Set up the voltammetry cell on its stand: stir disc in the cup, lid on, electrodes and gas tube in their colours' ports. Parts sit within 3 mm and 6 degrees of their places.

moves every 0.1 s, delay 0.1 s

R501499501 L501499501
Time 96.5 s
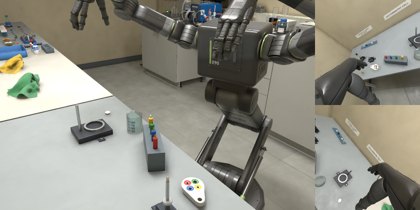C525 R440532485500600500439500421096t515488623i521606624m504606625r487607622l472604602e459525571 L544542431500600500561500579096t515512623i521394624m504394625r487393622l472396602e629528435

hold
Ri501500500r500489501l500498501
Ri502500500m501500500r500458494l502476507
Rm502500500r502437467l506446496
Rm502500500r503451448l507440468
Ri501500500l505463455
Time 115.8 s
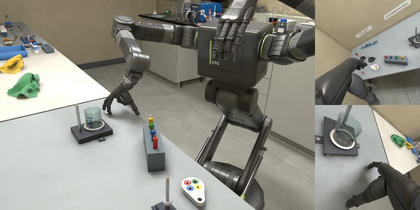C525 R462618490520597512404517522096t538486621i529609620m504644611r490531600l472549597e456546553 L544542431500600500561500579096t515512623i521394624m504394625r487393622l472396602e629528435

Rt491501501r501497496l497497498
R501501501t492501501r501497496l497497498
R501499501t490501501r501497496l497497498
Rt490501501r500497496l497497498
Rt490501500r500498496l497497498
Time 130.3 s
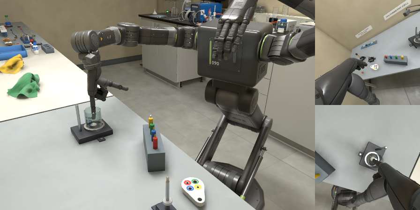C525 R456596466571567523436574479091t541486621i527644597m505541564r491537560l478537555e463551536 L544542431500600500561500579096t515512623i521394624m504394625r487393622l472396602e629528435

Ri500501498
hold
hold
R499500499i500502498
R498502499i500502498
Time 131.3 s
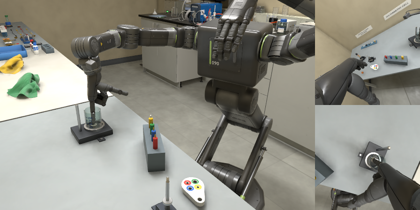C525 R456599466571567523436574479090t537486622i527643598m505541564r491537560l478537555e463552536 L544542431500600500561500579096t515512623i521394624m504394625r487393622l472396602e629528435

R502496502i500502498
R501495501
Ri500501498
hold
hold
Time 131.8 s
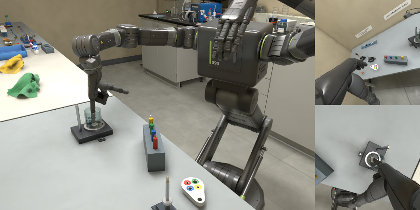C525 R456598466571567523436574479091t537486622i527644596m505541564r491537560l478537555e463551536 L544542431500600500561500579096t515512623i521394624m504394625r487393622l472396602e629528435

R501492501i500502498
R501484501i500502498
R500476501
R501473501i500501498
R501468501
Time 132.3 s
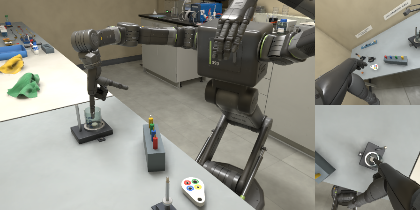C525 R456593466571567523436574479091t537486622i527645596m505541564r491537560l478537555e463549535 L544542431500600500561500579096t515512623i521394624m504394625r487393622l472396602e629528435

R501465501
R501467501i500502498
R501473501i500502498
R501484502
Ri500501498
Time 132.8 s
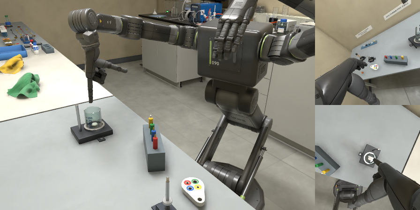C525 R456576466571567523436574479091t537486622i527645596m505541564r491537560l478537555e468541532 L544542431500600500561500579096t515512623i521394624m504394625r487393622l472396602e629528435

hold
hold
Ri500502498
R502499500i500502498
R507497495
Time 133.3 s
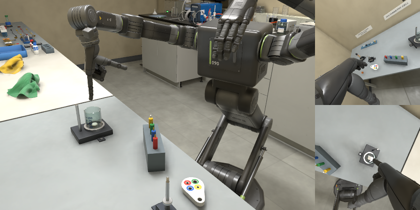C525 R456576466571567523436574479091t537486622i527644597m505541564r491537560l478537555e468541532 L544542431500600500561500579096t515512623i521394624m504394625r487393622l472396602e629528435

R514495490i500501498
R522494484
R526495481
R522500484i500502498
R515505490
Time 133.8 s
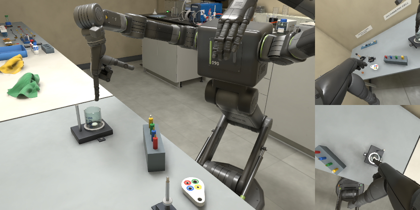C525 R465574459571567523436574479091t537486622i526644597m505541564r491537560l478537555e473540526 L544542430500600500561500579096t515512623i521394624m504394625r487393622l472396602e629528435

R507505496
Ri501501498
hold
Ri500499500
Ri500498503
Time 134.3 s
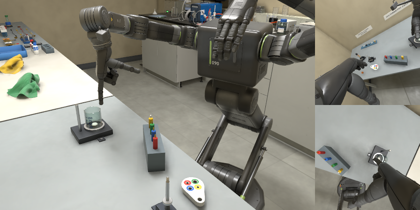C525 R468576457571567523436574479092t537486622i527646594m505541564r491537560l478537555e473541525 L544542431500600500561500579096t515512623i521394624m504394625r487393622l472396602e629528435

B503501500
B512504500
Ri500500499 B524508500
Ri500501498 B536511500
Ri500500499 B546514500
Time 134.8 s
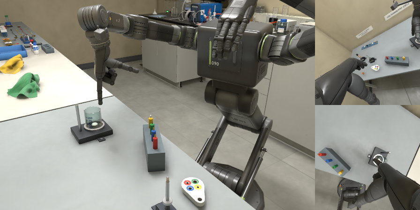C525 R466575453571567522436574479091t537486622i527644597m505541564r491537560l478537555e472541520 L543542427500600500561500579096t515512623i521394624m504394625r487393622l472396602e627528431

Ri500499501 B550515500
R500500499 B551516500
B549515500
B542513500
B533510500
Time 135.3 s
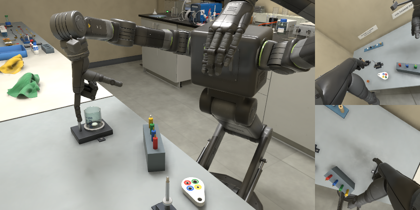C525 R456577426571567523436574480090t537486622i527643597m505541564r491537560l478537555e462541495 L532543399500600501561499579096t515512623i521394624m504394625r487393622l472396602e618528405

B520506500
B508502500
hold
hold
hold
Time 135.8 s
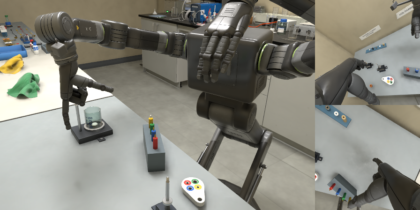C525 R452576417571567523436574479090t537486622i527643597m505541564r491537560l478537555e457540486 L529542391500600500561500579096t515512623i521394624m504394625r487393622l472396602e614528396

hold
hold
hold
hold
hold
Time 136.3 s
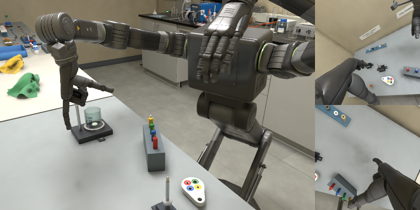C525 R452576417571567523436574479090t537486622i527643597m505541564r491537560l478537555e458541485 L529543390500600501561499579096t515512623i521394624m504394625r487393622l472396602e614528396

R501499502i499498502m500499501 L500499502
R500500501t495500501i499491511m500498513
Rt487500501i498479519m500510540r500500501l500500501
Rt487501501i498471522m500542556r500501503
Rt487501501i498473516m502564544r499503506l500502504
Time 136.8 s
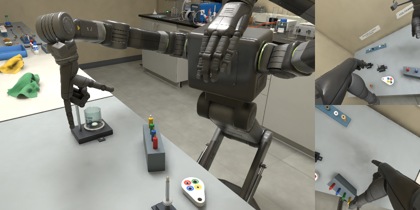C525 R452576417571567523436574479085t531486622i526633608m505538582r491537560l478537555e458541485 L529542390500600500561500579096t515512623i521394624m504394625r487393622l472396602e614528395

Rt490501500m501554518
Rm500528501
Rm500510499l501501501
hold
hold
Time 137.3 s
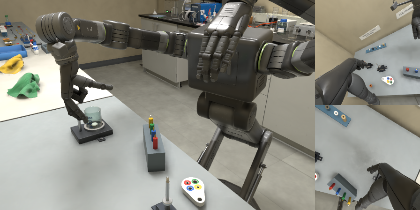C525 R452576417571567523436574479096t515487623i524604625m506606625r490540566l478539559e458541485 L529542391500600500561500579096t515512623i521394624m504394625r487393622l472396602e614528396

R508502498498496501500 L508490502
R516505493495492503500 L516481503
R523507489493488504500 L525472504
R527509486491485505500 L530467504
R530510484491484505500 L533464504e518485511
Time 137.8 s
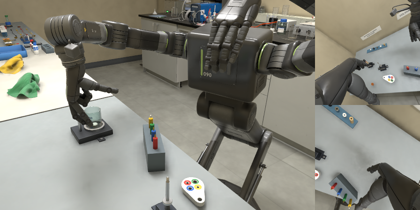C525 R459579413565572527437570466096t515487623i524604625m506607625r490540566l479539560e457542486 L536534391500600500561500579096t515512623i521394624m504394625r487393622l472396602e619526397

R530511484491484505500 L532467505e521484513
R530511485491484505500 L527477505e518488511
R530511485490484505500 L520487504e515495507
R530511485490484505500 L511494502e509498504
R529510485490484505500
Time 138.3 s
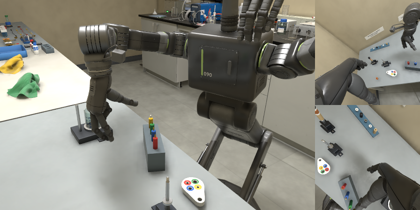C525 R473585406550581531444558440096t515487623i524604625m506607625r490540566l479539560e458544484 L549523393500600500561500579096t515512623i521394624m504394625r487393622l472396602e627521402

R529510485490484506500
R529510485491484506500
R530511486491484505500
R530511486490484505500
R528510486490484505500
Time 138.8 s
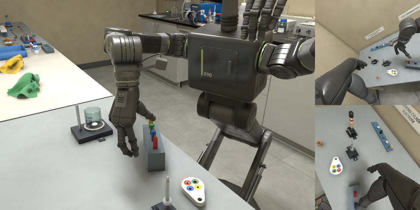C525 R488591397533590529461541418096t515487623i524604625m506607625r490540566l479539560e461546480 L550522393500600500561500579096t515512623i521394624m504394625r487393622l472396602e627521402

R529511486491484505500
R528511486491484505500
R528510487490484505500
R525510489490484505500
R524510490490484505500
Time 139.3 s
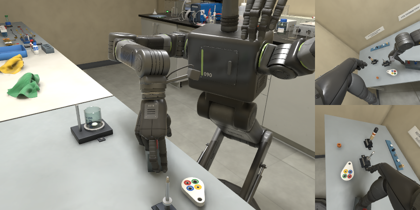C525 R502598389517596520484523404096t515487623i524604625m506607625r490540566l479539560e465550476 L550522393500600500561500579096t515512623i521394624m504394625r487393622l472396602e627521402

R521509491490484505500
R521509491491484505500
R521511491491485505500
R521512490492487505500
R520514491493489504500
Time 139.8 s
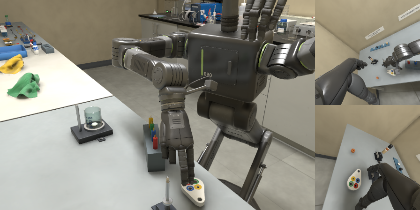C525 R514604383503600506514505401096t515487623i524604625m506607625r490540566l479539560e470555472 L550522393500600500561500579096t515512623i521394624m504394625r487393622l472396602e627521402

R517515493495492502500
R509510497497496501500
R503503500
hold
hold
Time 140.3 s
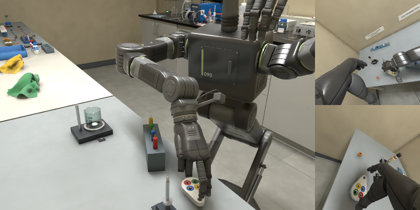C525 R520610380500600500523500403096t515487623i524604625m506607625r490540566l479539560e472558470 L550522393500600500561500579096t515512623i521394624m504394625r487393622l472396602e627521402

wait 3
R499499501 L500498503
hold
R499499502 L500498503
hold
hold
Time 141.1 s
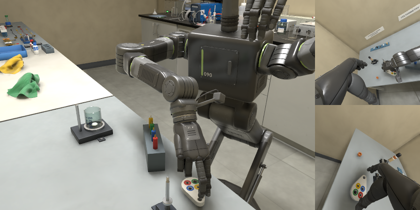C525 R520609380500600500523500403096t515487623i524605625m506607625r490540566l479539560e472558470 L550522393500600500561500579096t515512623i521394624m504394625r487393622l472396602e627521403

hold
R501509501
R501519501
R501523502
R500519501
